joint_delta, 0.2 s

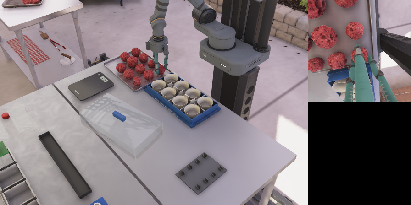R joints 97 -80 29 134 -5 19 38, 301 -234 35, 0 0 -100, -87 -50 0, 51. Torso joints 784. Base. Camera 1223 944 1092, -44 -60 -66, -78 62 -5

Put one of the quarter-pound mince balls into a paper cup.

R500500500500500500500497 B500500500
